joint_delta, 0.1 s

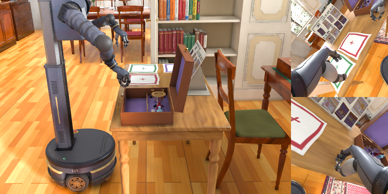R joints 62 43 -121 124 5 -81 119, 367 -163 46, 0 0 -100, 99 -17 0, 11, tips 16 34 124, 25 60 125, 7 59 125, -10 43 56, -22 41 51. L joints -27 47 17 144 54 -73 0, 332 269 206, 0 0 -100, -86 51 0, 52, tips 15 -13 125, 23 -81 126, 6 -80 125, -10 -40 66, -22 -39 59. Torso joints 770. Base. Camera 500 -2034 742, 0 92 -39, 100 -1 -2

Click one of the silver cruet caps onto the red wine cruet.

R535529512554531480477489t502521492i497488496m499490495r500500500l500500500 Lt500500500m500500500r500500500l500500500 B500500500
